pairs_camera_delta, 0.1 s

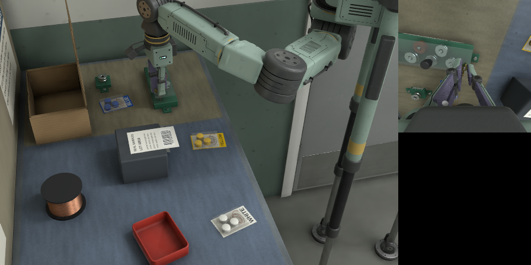R -107 -123 1411, 0 76 65, 37 61 -70, 11. Base. Camera 895, 0 -76 -66

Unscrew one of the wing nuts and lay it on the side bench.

position x=+1 y=+0 z=+0 rotation rx=+0.0 ry=-24.5 rz=-21.2 grip=-3 | base forward=+0 left=+0 turn_left=+0.0
